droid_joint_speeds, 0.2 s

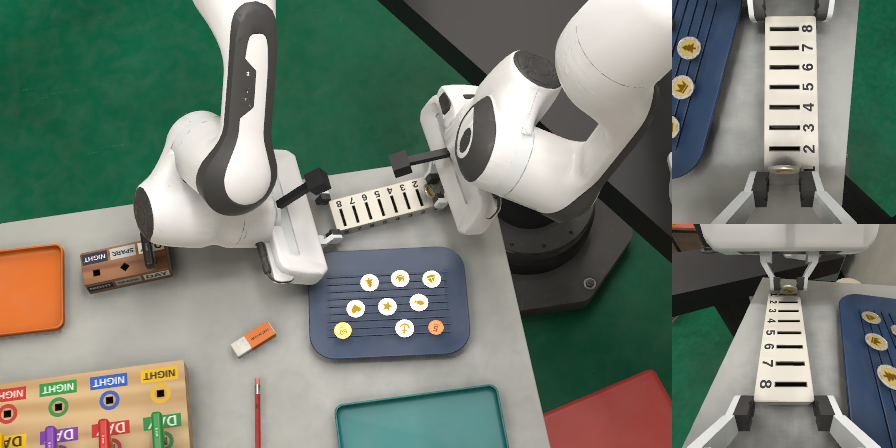R joints 17 54 11 79 34 88 39, 539 24 22, -76 38 -53, 44 90 0, 49. L joints 1 13 26 147 -119 6 116, 396 102 38, 38 -18 -91, -45 -90 -1, 25. Camera 938 588 1465, -25 -34 -90, -75 66 -4

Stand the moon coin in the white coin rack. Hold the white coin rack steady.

[0.00, 0.00, 0.00, 0.00, 0.00, 0.00, 0.00, 0.48, -1.36, 0.17, 1.38, 0.08, -0.18, 0.38, 0.01, 0.75]
